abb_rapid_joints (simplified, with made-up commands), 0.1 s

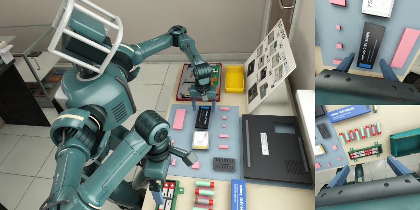R joints 114 71 -81 114 -68 115 -131, 351 -325 254, -1 0 -100, 0 -100 0, 110. L joints 89 49 -94 115 88 -86 -27, 409 185 45, 0 0 -100, -100 5 0, 74. Torso joints 267. Base. Camera 507 -690 866, -26 71 -66, 97 21 -15
T_ROB_R: MoveAbsJ [113.7,70.6,-81.4,113.8,-68.4,114.8,-131.3], v10, fine, tool0;
T_ROB_R: g_MoveTo 110.0;
T_ROB_L: MoveAbsJ [89.2,49.0,-94.0,114.6,87.6,-86.0,-27.2], v10, fine, tool0;
T_ROB_L: g_MoveTo 74.4;
Set_torso [267.3];
Set_base [0.0,0.0,0.0];

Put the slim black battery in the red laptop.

T_ROB_L: MoveAbsJ [88.9,49.2,-94.2,114.8,87.2,-85.6,-27.1], v30, fine, tool0;
